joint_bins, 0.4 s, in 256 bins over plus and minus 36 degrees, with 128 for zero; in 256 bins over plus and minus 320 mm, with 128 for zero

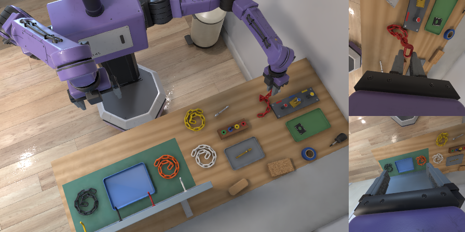R joints 159 -3 37 50 47 -144 89, 454 -58 1292, 0 0 -100, 0 100 0, 94. L joints 123 85 62 82 -65 -93 -54, 510 604 941, 29 9 -95, 94 18 30, 20. Torso joints 677. Camera 770 39 1994, -27 11 -96, 34 94 1

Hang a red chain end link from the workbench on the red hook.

141 155 118 155 108 138 104 255 158 137 148 143 117 113 170 0 128
